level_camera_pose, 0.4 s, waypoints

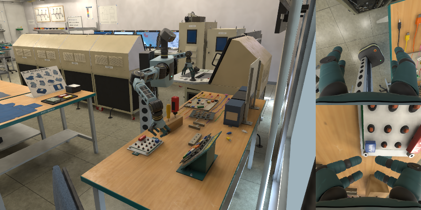R 5 654 1207, 10 98 18, -87 0 49, 23, tips 19 -20 109, 19 20 109, -19 20 109, -19 -20 109. L 320 506 2301, 0 100 1, 71 0 -71, 112, tips 19 66 131, 19 -66 131, -19 -66 131, -19 66 131. Base. Camera 703, 0 35 94, 100 1 0
R501663552510598518413500549023t500500500i500500500m500500500r500500500 L580626825500600501571500429112t500500500i500500500m500500500r500500500 B500500500

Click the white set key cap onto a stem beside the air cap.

R524659569500598520400500501024t500499500
